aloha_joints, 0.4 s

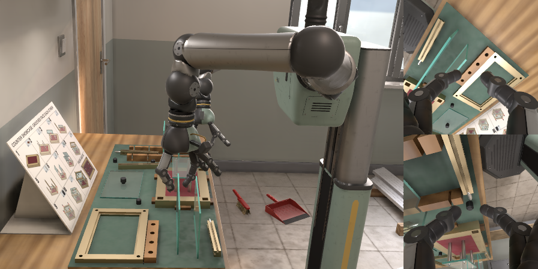R joints 56 78 -73 129 -66 0 -36, 353 -263 77, -2 36 -93, -99 13 7, 25, tips 0 -22 145, 23 100 131, 0 20 146, -23 99 133. L joints 128 65 -127 114 -82 13 -11, 457 385 219, 0 -1 -100, 82 57 0, 26, tips 0 23 145, 23 -102 129, 0 -21 146, -23 -99 132. Torso joints 792. Base. Camera 479 1323 656, -7 -95 -32, -100 6 5
[2.238, 1.137, -2.215, 1.983, -1.433, 0.232, -0.190, 0.20, 0.000, 0.023, 0.145, 0.023, -0.102, 0.129, 0.000, -0.021, 0.146, -0.023, -0.099, 0.132, 0.970, 1.362, -1.269, 2.245, -1.158, -0.007, -0.624, 0.20, 0.000, -0.022, 0.145, 0.023, 0.100, 0.131, 0.000, 0.020, 0.146, -0.023, 0.099, 0.133, 0.792, 0.000, 0.000, 0.000]

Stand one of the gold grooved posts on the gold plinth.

[2.238, 1.137, -2.215, 1.983, -1.433, 0.232, -0.190, 0.20, 0.000, 0.022, 0.145, 0.023, -0.102, 0.129, 0.000, -0.022, 0.146, -0.023, -0.103, 0.128, 0.972, 1.365, -1.271, 2.249, -1.174, -0.037, -0.707, 0.20, 0.000, -0.022, 0.145, 0.023, 0.103, 0.129, 0.000, 0.021, 0.146, -0.023, 0.102, 0.129, 0.792, 0.000, 0.000, 0.000]
